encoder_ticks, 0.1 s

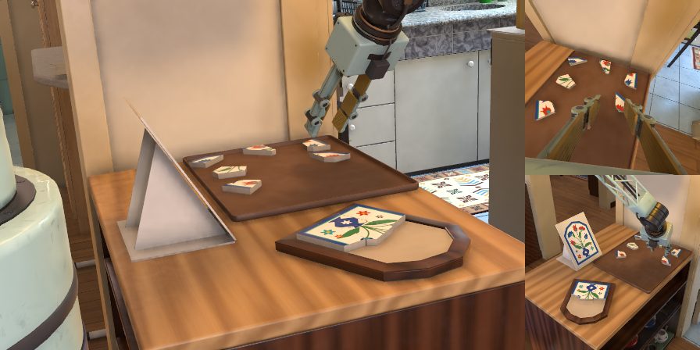R joints -43 67 70 55 42 76, 676 851 99, -20 56 -80, 96 27 -5, 58. Torso joints 180. Camera 151 -516 439, 26 92 -29, 95 -29 -7
1560,2810,2839,2674,2522,2917,58,180

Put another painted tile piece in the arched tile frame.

1533,2843,2767,2680,2495,2976,58,180
